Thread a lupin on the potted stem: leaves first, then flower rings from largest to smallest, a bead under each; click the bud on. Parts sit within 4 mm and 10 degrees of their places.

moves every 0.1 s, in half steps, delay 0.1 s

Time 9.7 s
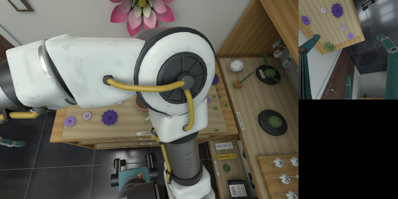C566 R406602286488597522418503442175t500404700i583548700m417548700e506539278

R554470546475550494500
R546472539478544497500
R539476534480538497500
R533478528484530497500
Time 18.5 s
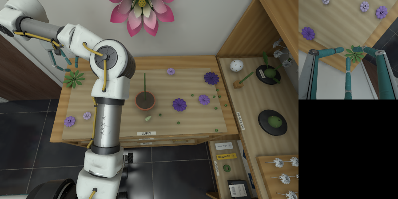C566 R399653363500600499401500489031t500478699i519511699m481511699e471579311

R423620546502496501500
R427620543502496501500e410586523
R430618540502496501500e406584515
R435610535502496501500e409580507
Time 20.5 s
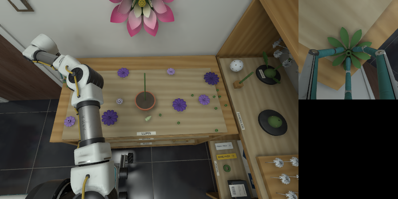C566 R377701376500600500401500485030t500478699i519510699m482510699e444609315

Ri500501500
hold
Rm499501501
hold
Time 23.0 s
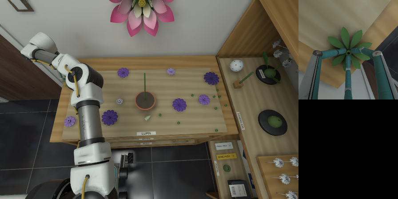C566 R377695376500600500401500485014t500487699i512508700m489506699e445606315

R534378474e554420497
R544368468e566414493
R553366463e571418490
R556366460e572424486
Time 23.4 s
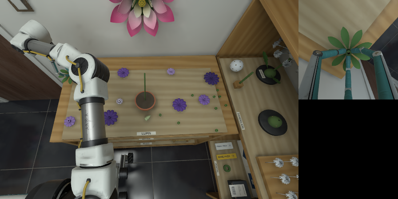C566 R383678373500600500401500485014t500487699i512508700m489506699e453596315

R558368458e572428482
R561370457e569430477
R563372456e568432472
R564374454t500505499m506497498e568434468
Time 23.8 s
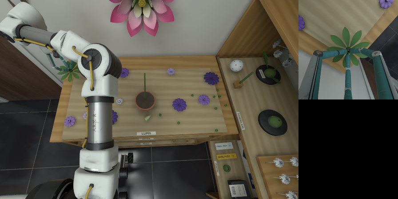C566 R394654366500600500401500485001t500492698i506503697m494503697e469579311

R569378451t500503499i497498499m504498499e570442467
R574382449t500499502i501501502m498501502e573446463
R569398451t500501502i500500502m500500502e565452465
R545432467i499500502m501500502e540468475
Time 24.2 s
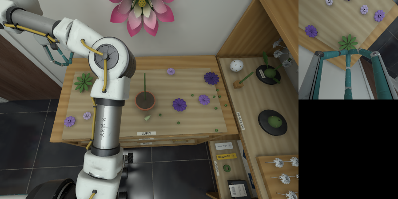C566 R406635359500600500401500485002t500492699i506503699m493504699e481570305

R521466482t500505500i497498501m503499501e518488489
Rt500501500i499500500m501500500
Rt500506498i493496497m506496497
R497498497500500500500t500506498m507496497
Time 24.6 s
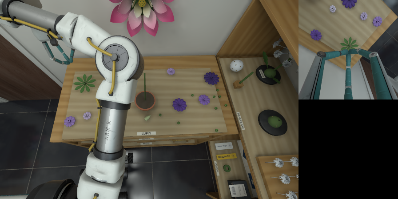C566 R409631357500600500401500485000t500494700i505503700m495504700e483568303

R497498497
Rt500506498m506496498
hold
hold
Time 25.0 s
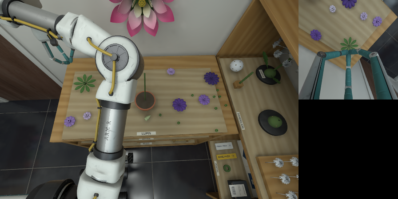C566 R409631356500600500401500485000t500495700i505503700m495503700e483568303

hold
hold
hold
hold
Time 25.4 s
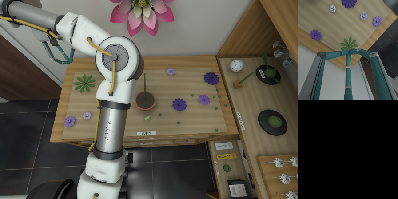C566 R409631357500600500401500485000t500495700i505503700m495503700e483568303

R486498510
R471498524t500502498i497498498m502498498
R456502538t500492499i506503499m494503499
R447508545t500485500i512507500m487507500
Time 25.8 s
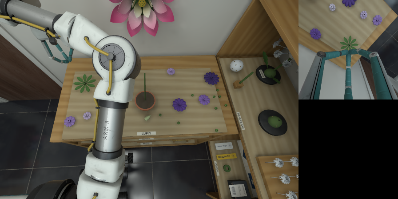C566 R405632360500600500401499485001t500493699i506504699m494504699e479569305

R450532542t500485501i513507501m487507501
R458558537i509505501e447536525
R468594527e469544523
R476618521m499501500
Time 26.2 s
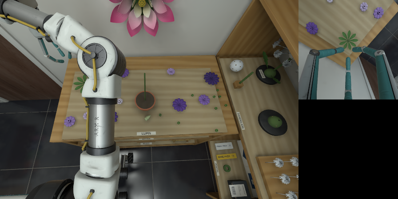C566 R398640366500600499401500485030t500479700i518511700m482510700e469574308

R483634513
R487642508e499570527
R490644505e500572525
R492644504e499572523
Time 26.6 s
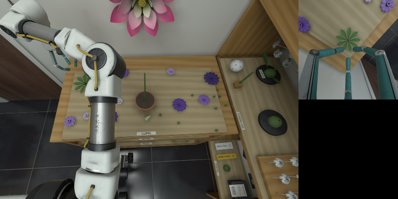C566 R396662369500600499401500485030t500479700i519511700m481511700e469584312

R494638500e497570520
R496626499e496566518
R499604497e496552513
R499578497e494544511
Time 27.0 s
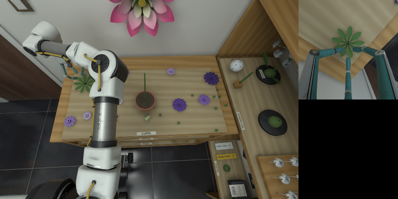C566 R395683369500600499401500485030t500479700i519511700m481511700e469594315

R499546497
R499522497
hold
hold
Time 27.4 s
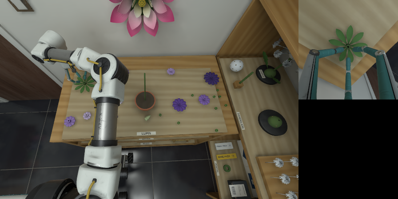C566 R395689369500600500401500485030t500479700i519511700m481511700e469597316

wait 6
R501510498
R501524496
R504542495
R504552495
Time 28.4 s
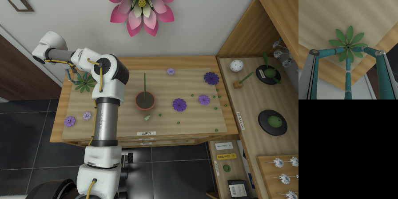C566 R396691369500600500401500485030t500479700i519511700m481511700e469598316

R504550495
R499544496
R499526497
hold
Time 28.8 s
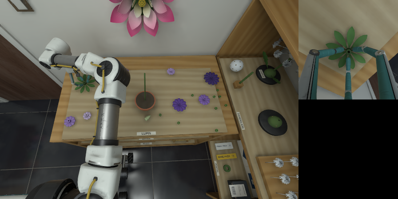C566 R396699368500600500401500485030t500479700i519511700m481511700e469602317

R499504497
Rt500499500
hold
hold
Rt500505500i495497500m504497500
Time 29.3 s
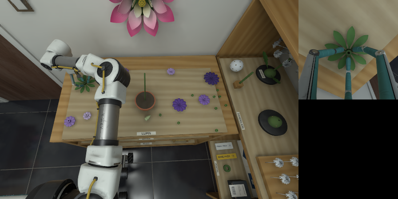C566 R396701369499600500401499485030t500479699i519511700m482511699e469603317

hold
Rt500505500m504497500
Rt500505500i495498500m504498500
Rt500505500i495498500m504498500
